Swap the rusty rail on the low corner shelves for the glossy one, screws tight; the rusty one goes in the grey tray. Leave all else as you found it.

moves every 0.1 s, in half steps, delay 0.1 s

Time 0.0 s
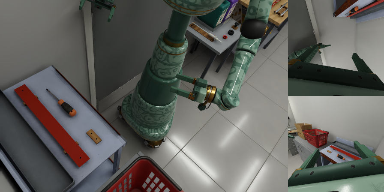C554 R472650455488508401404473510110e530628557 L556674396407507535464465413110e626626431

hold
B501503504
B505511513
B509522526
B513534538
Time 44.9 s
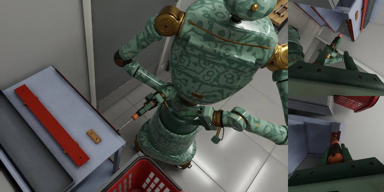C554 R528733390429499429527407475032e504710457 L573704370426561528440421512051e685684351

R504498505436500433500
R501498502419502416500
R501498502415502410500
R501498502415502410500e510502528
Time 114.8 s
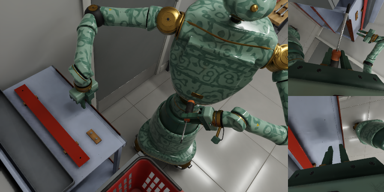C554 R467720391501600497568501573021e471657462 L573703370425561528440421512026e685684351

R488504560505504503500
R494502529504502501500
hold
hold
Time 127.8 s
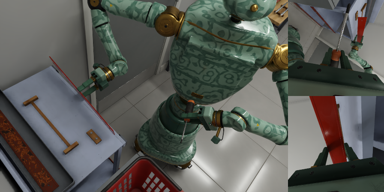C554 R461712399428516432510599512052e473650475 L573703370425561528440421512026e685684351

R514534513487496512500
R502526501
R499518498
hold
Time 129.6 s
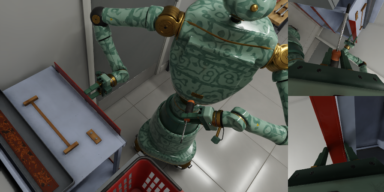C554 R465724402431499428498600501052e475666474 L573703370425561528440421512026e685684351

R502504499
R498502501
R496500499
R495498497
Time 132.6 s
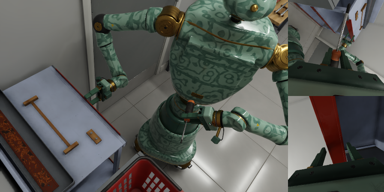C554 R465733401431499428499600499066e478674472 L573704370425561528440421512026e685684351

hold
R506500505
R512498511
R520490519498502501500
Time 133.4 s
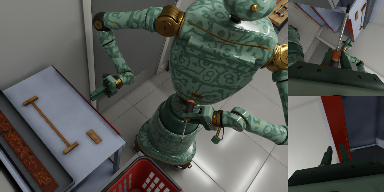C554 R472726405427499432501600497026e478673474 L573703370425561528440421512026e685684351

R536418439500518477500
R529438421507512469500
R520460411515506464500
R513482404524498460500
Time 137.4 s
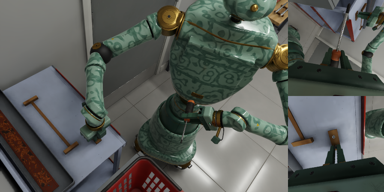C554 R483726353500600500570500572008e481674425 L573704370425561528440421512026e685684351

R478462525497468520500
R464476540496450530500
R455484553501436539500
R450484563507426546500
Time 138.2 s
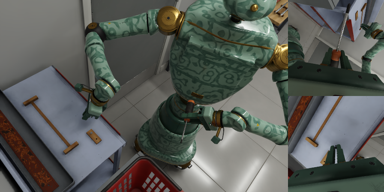C554 R467715373454588489488506599008e473667447 L573703370425561528440421512026e685684351

R463486573538434545500
R467486570542438542500
R467486572546438543500
R468488576551436545500
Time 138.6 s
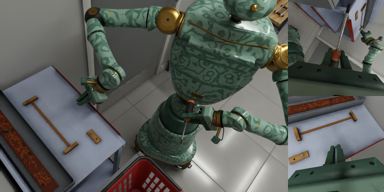C554 R460712388434574485448470579008e471659461 L573703370425561528440421512026e685684351

R469490578555436546500
R471492577557440546500
R471494577560442547500
R474498574562444548500
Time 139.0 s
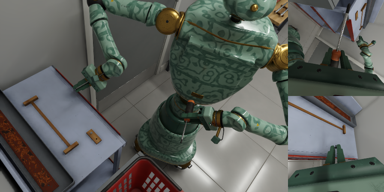C554 R454711404420556477440426530008e472647474 L573703370425561528440421512026e685684351

R475502572562448546500
R474504568559452545500
R474508566560452549500
R474514566561452553500
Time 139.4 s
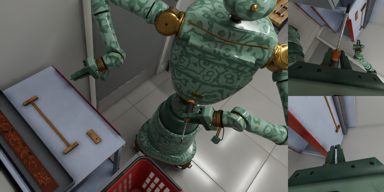C554 R448711419414539467468409473008e475636480 L573703370425561528440421512026e685684351

R475520564562454555500
R475526564563456558500
R474536562562456563500
R473544558561458565500
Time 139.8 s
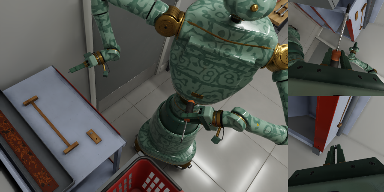C554 R443716433415522452520429432008e474635478 L573703370425561528440421512026e685684351

R474550552557462565500
R474554545552468564500
R475556535545472560500
R476550524534476551500
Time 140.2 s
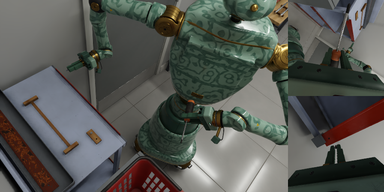C554 R437727443424506435563480425008e474649478 L573703370425561528440421512026e685684351

R480532510520486532500
R485514500510496514500
hold
R498498499500500500500
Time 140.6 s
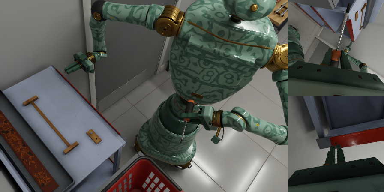C554 R433733445430500429571503430008e475661479 L573703370425561528440421512026e685684351

hold
hold
hold
hold
R496504495
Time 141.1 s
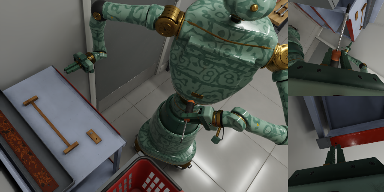C554 R433733445430500429571503430008e475661479 L573703370425561528440421512026e685684351

R493508490
R490504488
R491498490
R492494494
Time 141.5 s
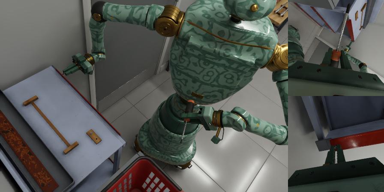C554 R432734443430500429571503430008e476662478 L573703370425561528440421512026e685684351

R494496495
hold
hold
R500498500
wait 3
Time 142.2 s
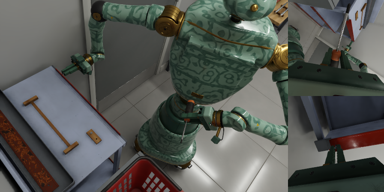C554 R431733442430500429571503430008e475661478 L573703370425561528440421512026e685684351

R498498501
R496498499
R495496497
R496496495
R496498495
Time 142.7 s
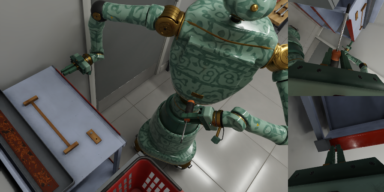C554 R430733441430500429571503430008e475661478 L573703370425561528440421512026e685684351

R496500495
R494500495
R494498493
hold
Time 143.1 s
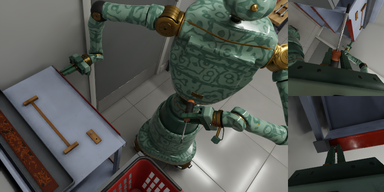C554 R429733440430500429571503430008e475661478 L573703370425561528440421512026e685684351

hold
hold
R498500499
R494500495496500495500
R494500495470500469500
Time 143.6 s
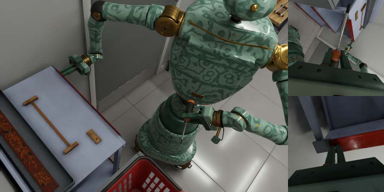C554 R428733439430500429571503430008e475661478 L573703370425561528440421512026e685684351

R495500497441500442500
R496500499427500428500
R496500499423500423500
R495500497425500422500
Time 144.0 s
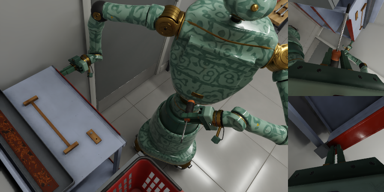C554 R428733439430500429564456437008e475661478 L573703370425561528440421512026e685684351

R497500497423500423500
R497500497423500423500
R497500497423500423500
R497498497423498423500
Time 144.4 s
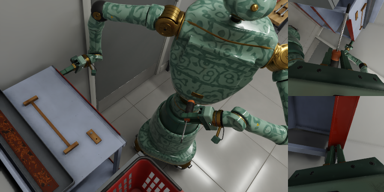C554 R428733439430500429524406477008e475661478 L573703370425561528440421512026e685684351

R497498497423498423500
R497498497423500423500
R497498497423500423500
R497498497423500423500
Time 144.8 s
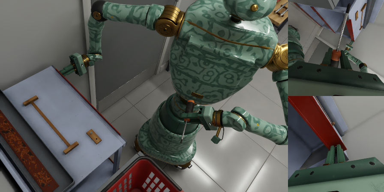C554 R428733439431501428469410529008e476661479 L573703370425561528440421512026e685684351

R497498497421500423500
R497498497421502423500
R497498497423500423500
R497498497423500423500
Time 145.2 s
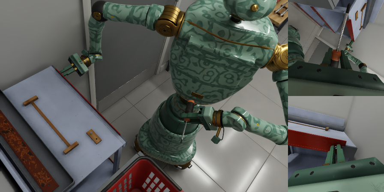C554 R428734439430500428432466566008e476662479 L573703370425561528440421512026e685684351

R497498497423500423500
R497498497423500423500
R497498497428500427500
R498498499455500453500e495498491
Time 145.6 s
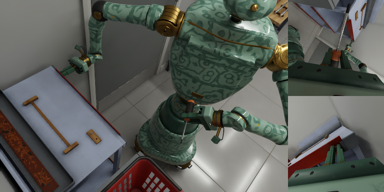C554 R428734439431500428435543563008e476662480 L573703370425561528440421512026e685684351

R498498501
R501498504
R504498505
R504498507
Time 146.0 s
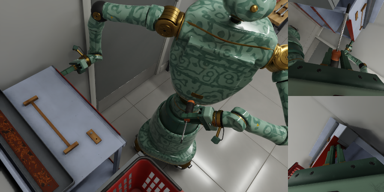C554 R428733439431500428446566552008e475662479 L573704370425561528440421512026e685684351

hold
hold
R504498505498502501510
R504498505498502501507
hold
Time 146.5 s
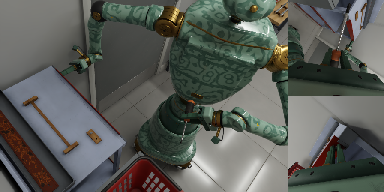C554 R428733439431500428446566552017e475662479 L573704370425561528440421512026e685684351

hold
hold
hold
R505498503
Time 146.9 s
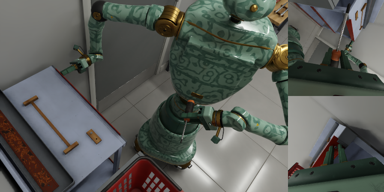C554 R428733440430500429447567552015e476662479 L573703370426561528440421512026e685684351

R509498510
R519488515499506496503
R529470521497516490500
R538448508495528483500
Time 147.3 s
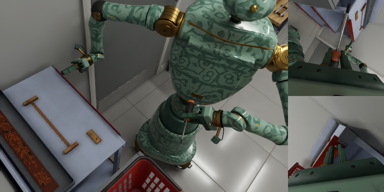C554 R430732442429500430448567553016e475660479 L573703370425561528440421512026e685684351

R540428482490540472500
R545426453485546465500
R549440433486542460500
R553456418486534458500
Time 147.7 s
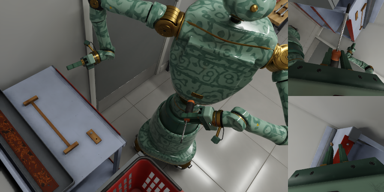C554 R439720439414511450476578558018e473643476 L573703370425561528440421512026e685684351

R554470407487526456500
R555482396489518455500
R557492389491514455500
R558500385492510452500
